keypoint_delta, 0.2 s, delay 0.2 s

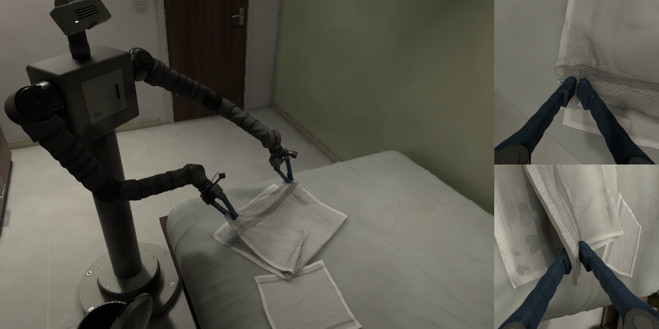R -13 1023 1074, 68 69 -25, 57 -71 -42, 2. L 254 1026 1353, 44 90 -4, -61 27 -74, 2. Camera 1717, 3 57 82, 100 -4 0

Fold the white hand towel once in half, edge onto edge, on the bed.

R455545535502496497497503500 L464535529482508502488507509
